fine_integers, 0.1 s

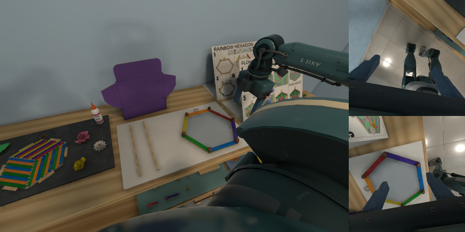R 246 -546 180, 0 1 -100, -94 35 0, 80. L 275 220 332, 0 0 -100, 0 -100 0, 110. Base. Head -41 42. Camera 92 -55 524, 56 -49 -67, -66 -75 0
24633,-54596,17956,-17942,25759,86,8017,27521,21962,33152,31407,-9,-14,11000,0,0,0,-7209,7359

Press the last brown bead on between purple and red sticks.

done
